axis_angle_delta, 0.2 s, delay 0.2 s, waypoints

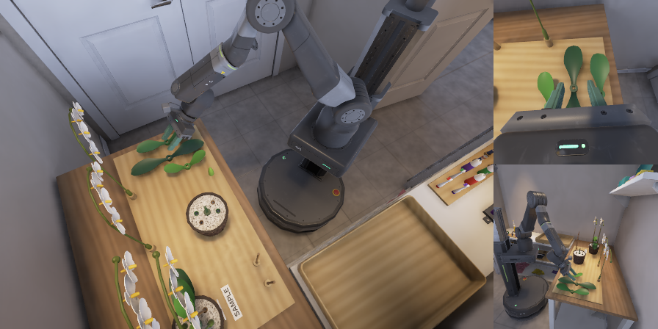R 499 -460 103, 67 -24 -70, -34 -94 0, 44. Base. Camera 708 57 874, -37 -26 -89, -62 79 2

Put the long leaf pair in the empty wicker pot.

position: 0.3 0.2 -0.8
base: 0.0 0.0 0.0
